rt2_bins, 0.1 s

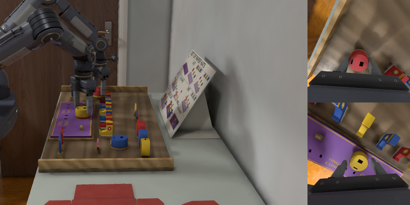R 446 5 69, -1 -1 -100, 60 -80 0, 74. L 510 317 49, -1 0 -100, 51 -86 0, 54. Base. Camera 515 -1694 631, 12 95 -30, 99 -11 4

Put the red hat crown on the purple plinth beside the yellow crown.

0 134 117 137 128 128 121 84 124 116 135 128 128 148 137 128 128 128
